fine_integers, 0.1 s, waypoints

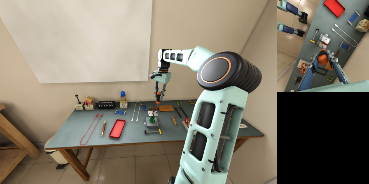R 537 -132 297, 2 1 -100, 83 56 2, 32. Base. Camera 8 119 666, 84 -16 -51, -18 -98 0
53713,-13249,29678,14742,27566,286,3203,0,0,0

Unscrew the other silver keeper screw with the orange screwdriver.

53819,-13273,30129,16336,26645,274,0,1,13,1
